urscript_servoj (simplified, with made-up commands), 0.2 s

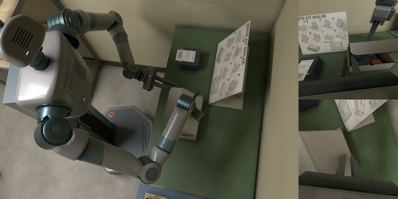R joints 43 19 -60 95 41 -93 14, 600 -64 132, 15 7 -99, 70 -72 6, 17. L joints 16 40 -71 126 -27 -65 74, 493 106 152, 82 -23 -52, -25 -97 5, 20. Torso joints 911. Camera 572 -472 1483, -15 36 -92, 98 -3 -17
right: servoj([0.7585, 0.3395, -1.0500, 1.6534, 0.7233, -1.6266, 0.2448])
right: rq_move(220)
left: servoj([0.2776, 0.6914, -1.2415, 2.2027, -0.4644, -1.1387, 1.2869])
left: rq_move(216)
set_torso([0.911])

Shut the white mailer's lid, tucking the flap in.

right: servoj([0.7540, 0.3401, -1.0520, 1.6509, 0.7225, -1.6219, 0.2437])
left: servoj([0.4416, 0.7697, -1.2330, 2.3951, -0.0274, -1.3215, 1.1698])
